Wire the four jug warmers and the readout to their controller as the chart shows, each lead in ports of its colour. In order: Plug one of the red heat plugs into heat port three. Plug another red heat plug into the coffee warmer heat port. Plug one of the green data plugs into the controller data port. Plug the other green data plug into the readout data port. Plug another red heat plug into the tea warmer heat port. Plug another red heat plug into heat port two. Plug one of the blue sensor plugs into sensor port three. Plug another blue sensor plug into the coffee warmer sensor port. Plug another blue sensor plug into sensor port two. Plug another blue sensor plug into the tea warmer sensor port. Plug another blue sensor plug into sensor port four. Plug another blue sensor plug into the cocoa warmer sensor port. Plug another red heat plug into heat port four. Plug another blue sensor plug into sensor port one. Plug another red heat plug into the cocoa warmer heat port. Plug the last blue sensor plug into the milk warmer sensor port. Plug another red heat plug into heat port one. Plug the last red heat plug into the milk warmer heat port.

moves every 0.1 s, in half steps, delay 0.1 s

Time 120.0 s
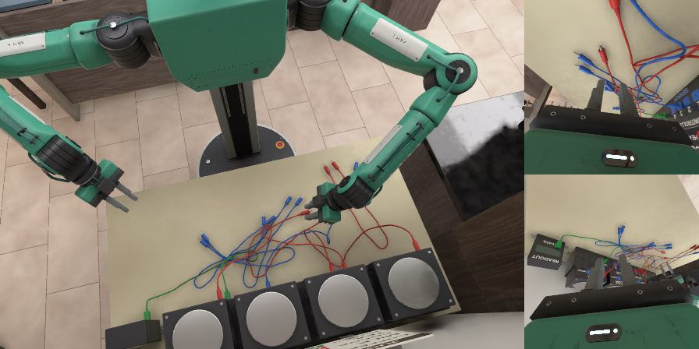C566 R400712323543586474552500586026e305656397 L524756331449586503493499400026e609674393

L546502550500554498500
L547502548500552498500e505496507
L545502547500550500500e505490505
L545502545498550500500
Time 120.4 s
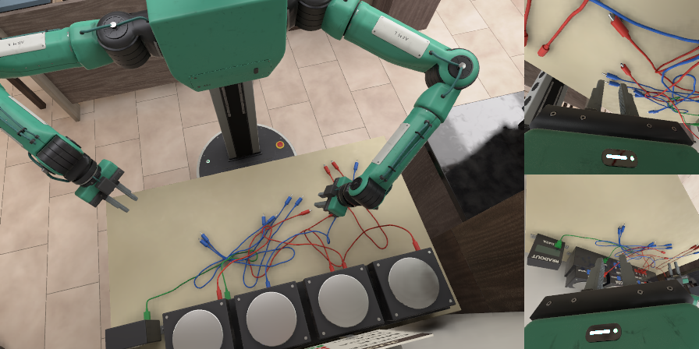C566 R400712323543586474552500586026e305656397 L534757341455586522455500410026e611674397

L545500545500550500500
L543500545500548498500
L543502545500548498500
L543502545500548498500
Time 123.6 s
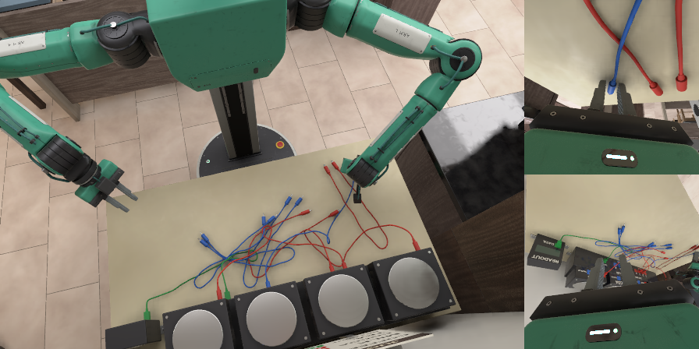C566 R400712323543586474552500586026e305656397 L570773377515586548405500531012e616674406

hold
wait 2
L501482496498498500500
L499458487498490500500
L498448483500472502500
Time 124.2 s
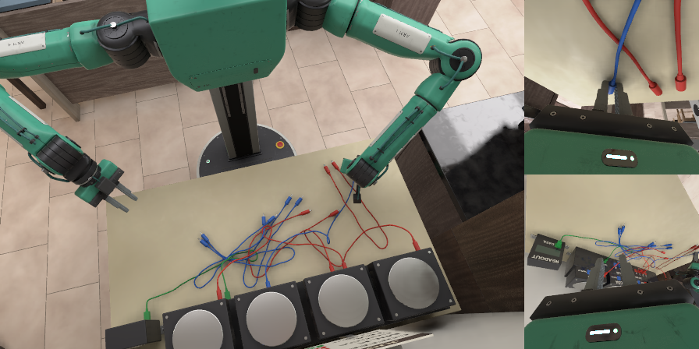C566 R400712323543586474552500586026e305657397 L570772377515586548405500530012e616674406

L497454485500454500500e509482516
L500464482500446500500e509482516
L499470477500444500500
L500476473500442502500
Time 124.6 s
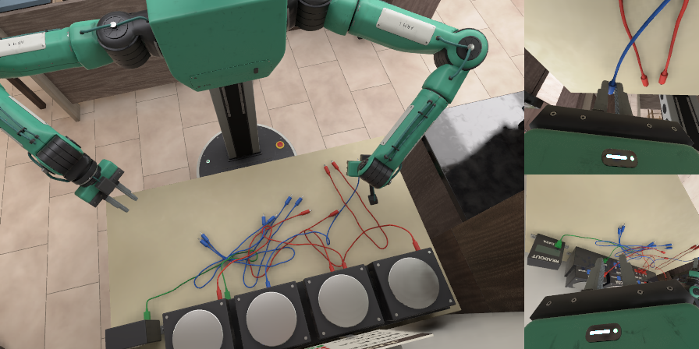C566 R400712323543586474552500586026e305656397 L570763373501587550400500501012e618670410

L501480469500442502500
L501482467500444500500
L501482467500444500500
L499482467500444500500e505492513
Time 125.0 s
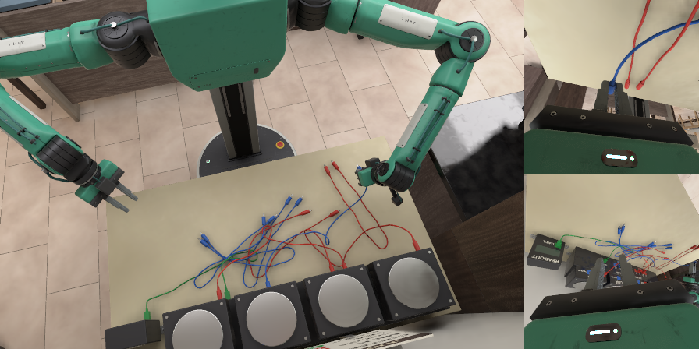C566 R400712323543586474552500586026e305656397 L570758366480587546409500459012e620669414

L499482469500444500500e505490513
L501480467500442500500
L501480467500442502500
L501482467500444502500
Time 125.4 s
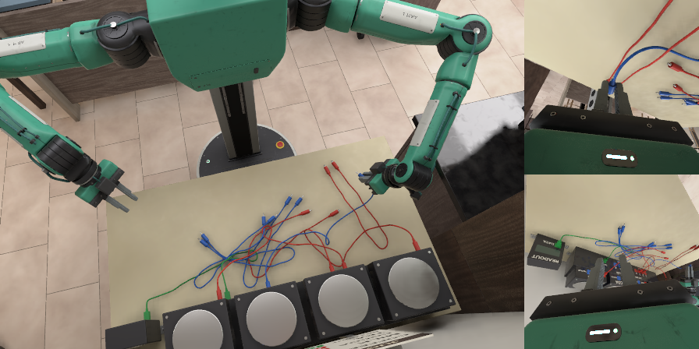C566 R400712323543586474552500586026e305656397 L570755358463587533434501425012e621667419

L501482467500444500500
L499482467498444500500
L499482467498444500500e506486520
L499480467500444500500e504490517
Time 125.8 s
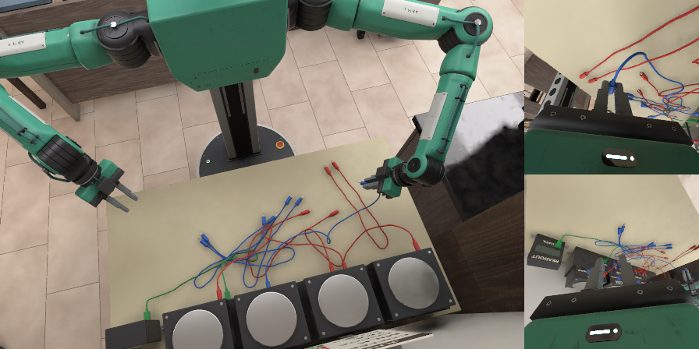C566 R400712323543586474552500586026e305656397 L570751351452587514471500404012e623667424

L501480467500444500500e504490517
L501482467500444500500e504494519
L501480467500442500500e504494519
L501480467498442500500e503492515
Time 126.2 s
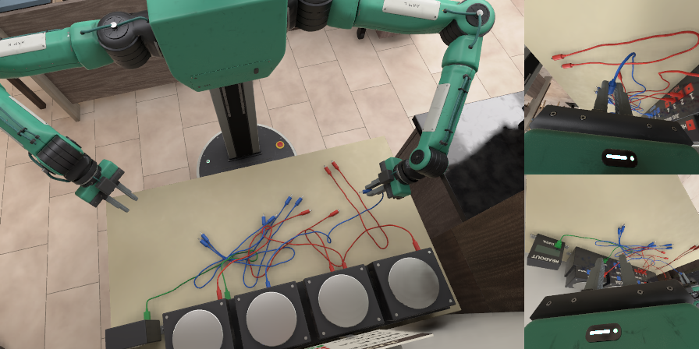C566 R400712323543586474552500586026e305656397 L571747343451587494513500401012e624665429

L501482467498444500500e502494511
L502480466500444502500e501492504
L501482467500444502500
L501482467500442500500
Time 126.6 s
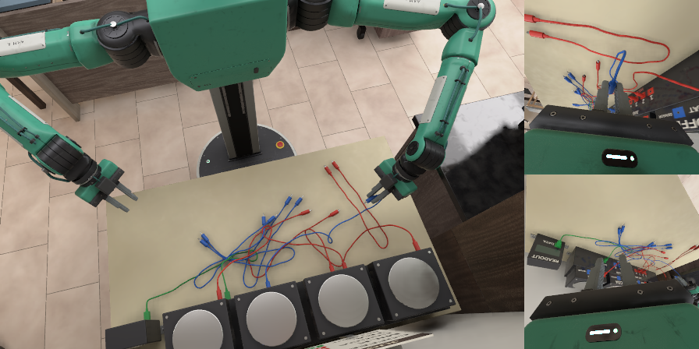C566 R400712323543586474552500586026e305656397 L571744335458587473553500415012e624663432

L501480467500442500500
L499480467500444500500
L501482467500444500500
L504488464500444500500
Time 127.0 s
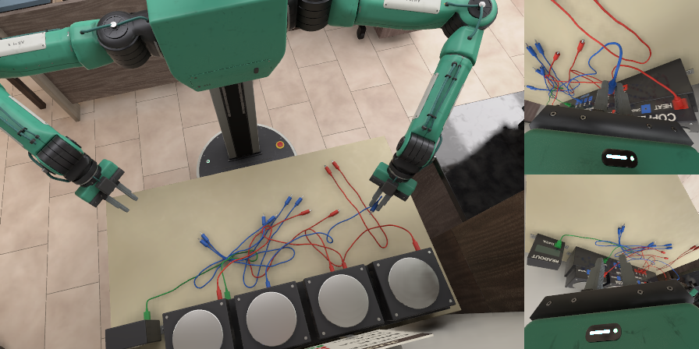C566 R400712323543586474552500586026e305656397 L571740328472587458583500445012e624662430

L505492462500446500500e493498459
L505498460500448500500e489502450
L507504459500450500500e487506448
L508510457500452500500
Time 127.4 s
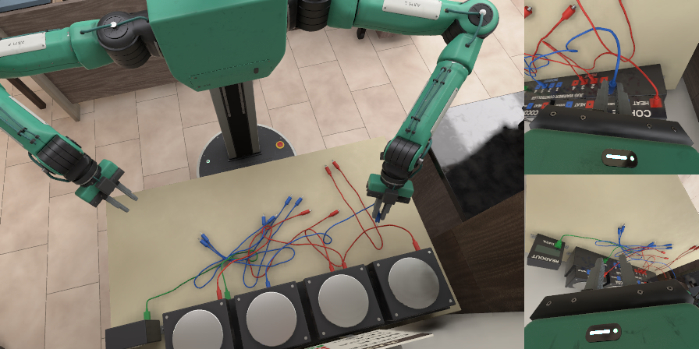C566 R400712323543586474552500586026e305656397 L572738319491587451598500482012e622662422

L510512457500454500500
L509512461498462500500
L507512469498472500500
L504506484500484500500
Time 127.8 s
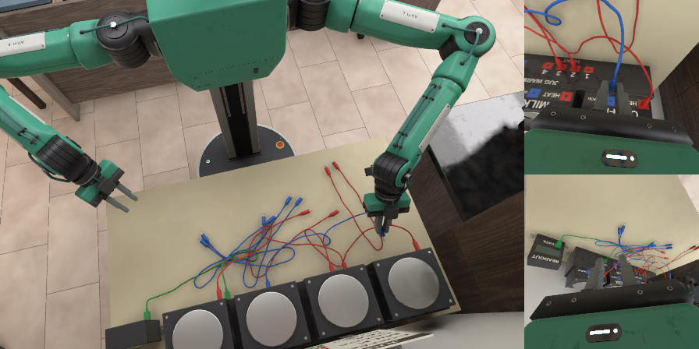C566 R400712323543587474552500586026e305656397 L574741310507587451599500515012e619665411

L503500497500494500500
L502498502
hold
hold
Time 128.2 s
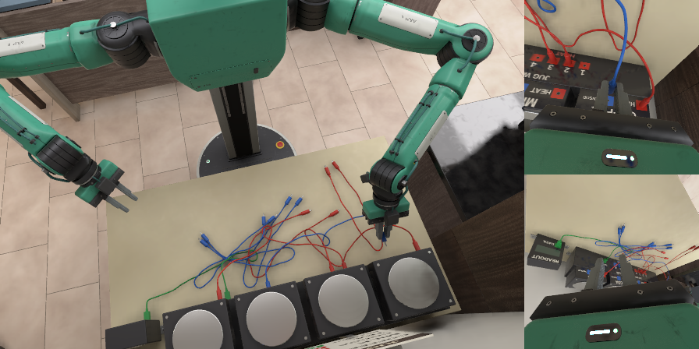C566 R400712323543586474552500586026e305656397 L575742307511587451598500522012e618666408

hold
L506500483
L510500465498500500500
L508498463e488500473
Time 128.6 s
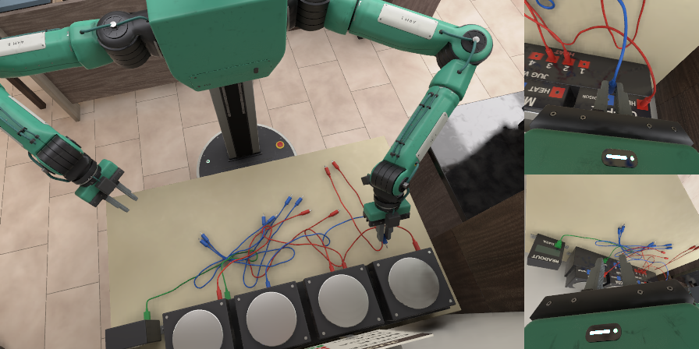C566 R400712323543586474552500586026e305656397 L576742304511586451598500522012e617666407

L507498471498500500500e491494477
L505498479
L506496485
L506496485
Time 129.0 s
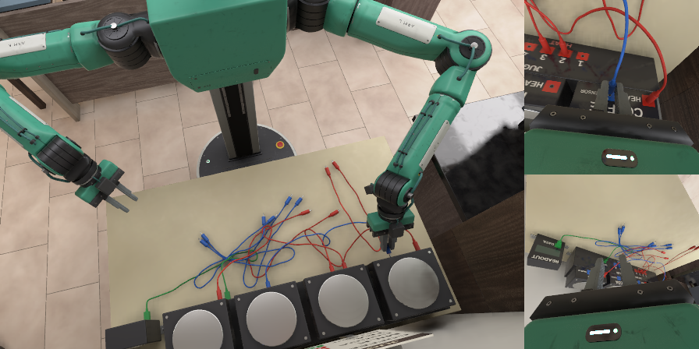C566 R400712323543586474552500586026e305657397 L577743298511586450598500522012e615665402

L504498482
L504498481
L504498482
L504500482
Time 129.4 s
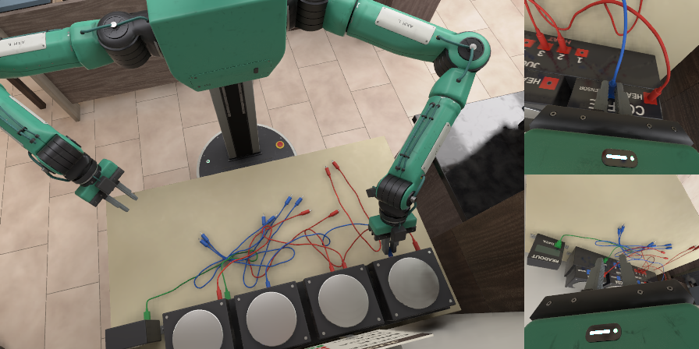C566 R400712324543586474552500586026e305657397 L578742296511587451598500522012e614665400

hold
hold
L500498498
L499498506
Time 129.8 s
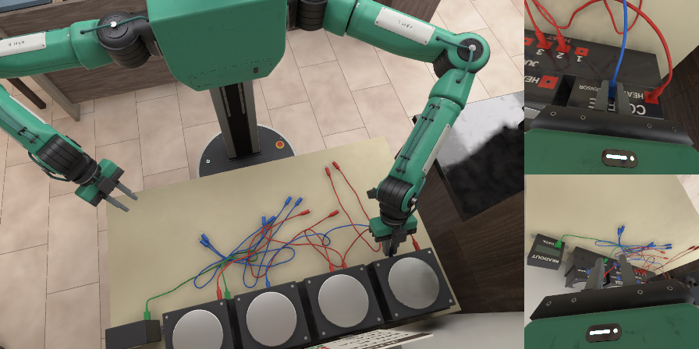C566 R400712324543586474552500586026e305657397 L578742295511587451598500522012e614666399

hold
hold
hold
L497498503500500502510
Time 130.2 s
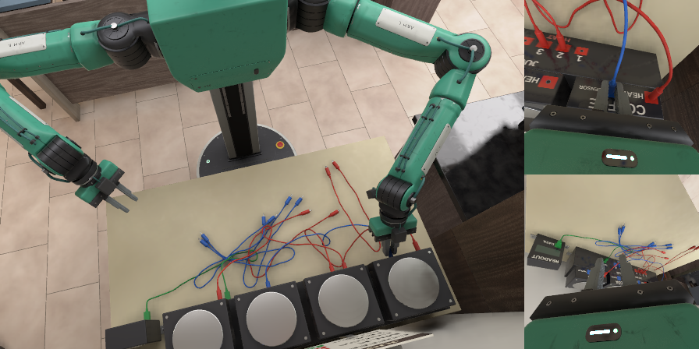C566 R400712323543587474552500586026e305657397 L578742295512586450597500522012e614666400

hold
hold
hold
R514504503500494500500 L500488510
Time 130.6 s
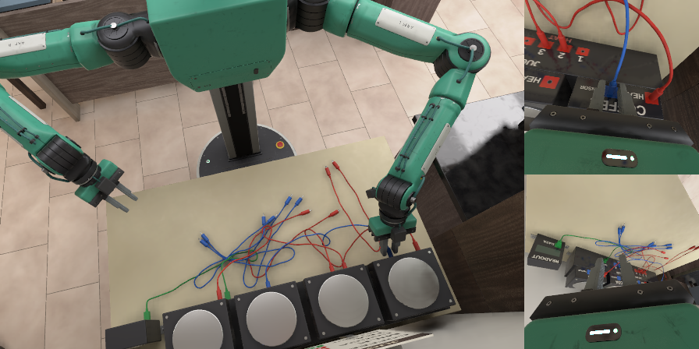C566 R400712323543586474552500586026e305657397 L578742296511586450597501522022e614666400

R538516505500484500500 L497470522500502500500
R562528506500472500500 L493456541500508500500
R583538507500462500500 L488456563500518500500
R593542507500458500500e539528392 L486462581500526500504e527478570
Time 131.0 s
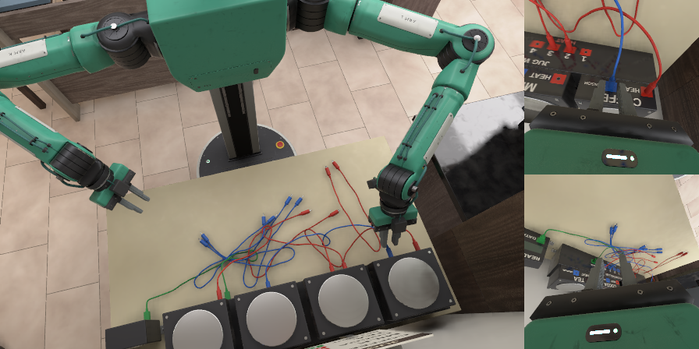C566 R409717324546587481538500593026e307659389 L576736302509586450598500518022e617664405

R595544507500458500500e548528390 L485466591500530500500e525478580
R593542507500458500500 L487466593500532500500e525480586
R590542508500458500500 L491466594502534500500
R591542506500458500500 L493464595502534500500
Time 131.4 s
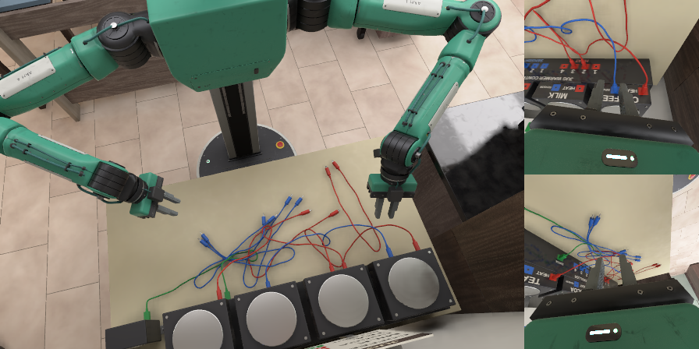C566 R430727325550587497507499600026e317665367 L573728321498586449600500496026e623659422

R589540506498460500500 L493464595502534500500
R585540507498462500500 L493464595500534500500
R583540507500462500500 L490464596500534500500
R581538506500462500500e584530431 L490464596502534500500
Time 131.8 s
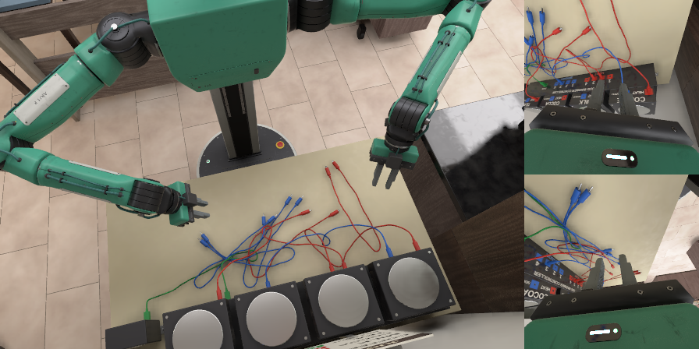C566 R449736326548587512477500597026e332674348 L572721341485586451596500471026e625658445

R579536506500464500500e586528438 L493464595502534500500
R577536505500464498500e588532446 L493468583502530500500
R576538507500464498500e591532451 L494474564502524500500
R575536505498466500500 L495484540500516500500
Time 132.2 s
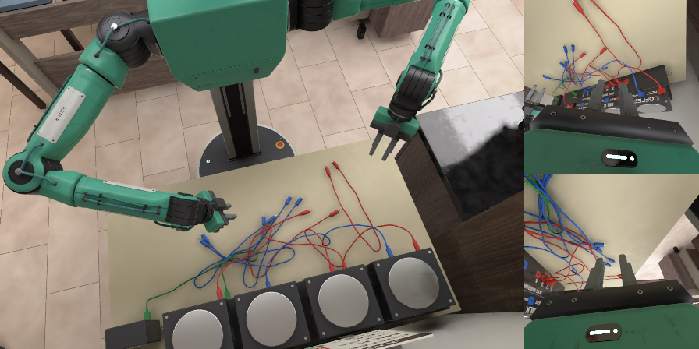C566 R466745327543586526450499587026e351681334 L570714359475586456587500450026e623659466

R575534503498466500500 L496494518
R575536505500466500500
R573536504500466500500
R566532507498470500500
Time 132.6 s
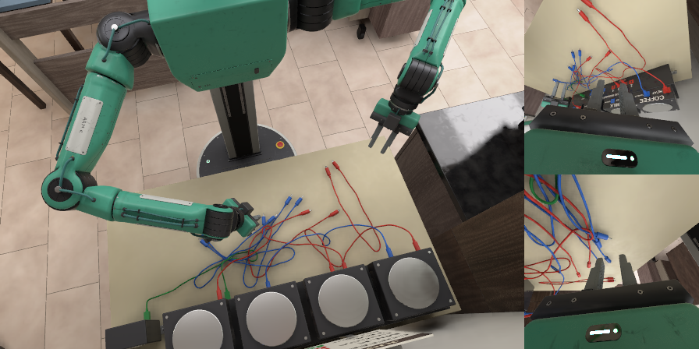C566 R483753328535586536430499571026e371687326 L570713362473586458584500446026e622659471

R552524506498476498500
R532514503498484498500e551506491
R514506501498492500500
hold
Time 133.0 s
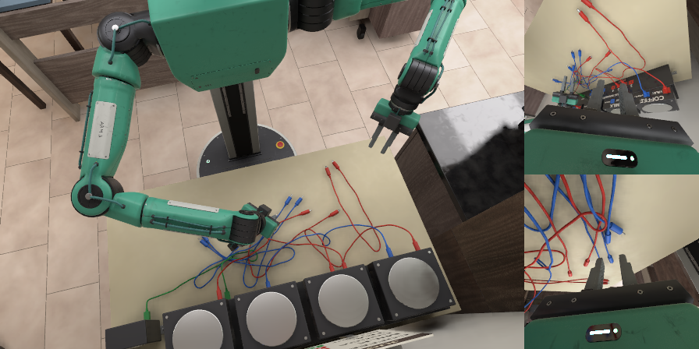C566 R494758328529586541419500558026e387691323 L570713362473586458584500446026e622659471

hold
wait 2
L498498502
R496496499 L496498501
hold
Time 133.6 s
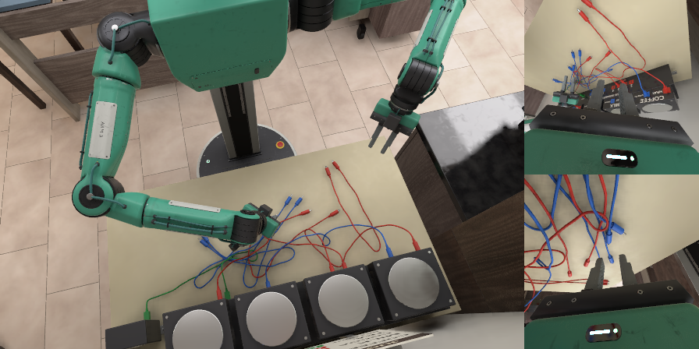C566 R494758328529587541419500558026e388691323 L570713362473586458584500446026e622659471

R496498501
hold
hold
R500506502500508500493
R500514502500516500500
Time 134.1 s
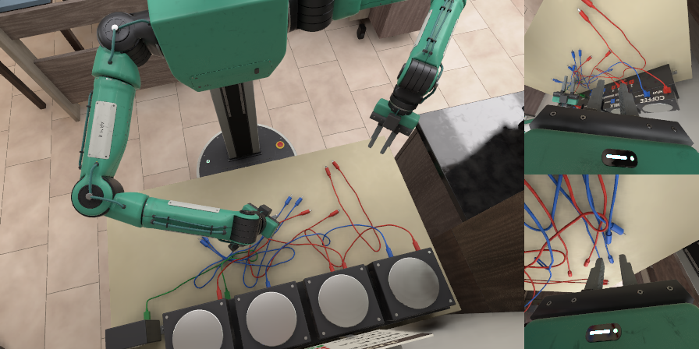C566 R493758328529587541419500558026e388691323 L570713362473586458584500446026e622659471

R500520502500520498500
R500520502500522498500
R499518504500520500500
R502514502500516500500
